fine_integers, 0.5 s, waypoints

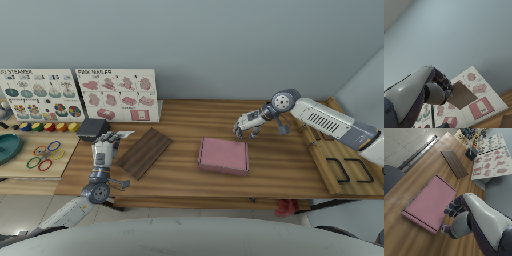R 481 -238 959, -2 -17 -99, 12 98 -17, 25, tips 15 27 125, 21 67 125, 4 67 125, -13 68 122, -27 70 109. L 473 312 968, 91 -4 -41, -41 2 -91, 0, tips 16 -43 123, 21 -54 125, 4 -53 125, -12 -49 121, -28 -51 109. Base. Head 0 54. Camera 122 -4 1526, 58 0 -81, 0 -100 0
48122,-23768,95893,-1983,-31125,2662,2486,1534,2692,12465,2125,6655,12543,393,6700,12538,-1270,6767,12189,-2718,6984,10929,47289,31165,96839,-14817,15495,-10018,0,1566,-4294,12338,2138,-5356,12502,370,-5322,12515,-1214,-4871,12051,-2783,-5122,10925,0,0,0,-16,9506

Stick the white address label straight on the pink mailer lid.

48118,-23514,95962,-1981,-31119,2710,2471,1547,2692,12470,2123,6650,12544,392,6703,12559,-1272,6761,12192,-2717,6967,10927,47314,31419,96747,-14837,15492,-10045,0,1751,-5509,11841,2047,-4466,12130,412,-4760,12234,-1212,-4867,12052,-2788,-5116,10925,-104,-4778,1,-41,9499
